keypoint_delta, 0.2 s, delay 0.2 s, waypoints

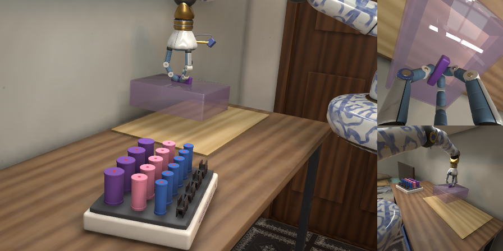R -10 276 1316, 0 100 1, -48 0 -88, 15, tips 0 -20 147, 11 8 144, -10 8 144. Base. Camera 445, 2 31 95, 100 -6 0

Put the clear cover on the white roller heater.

R500454500494501486509501512t500514494i498491496m502490497 B500500500
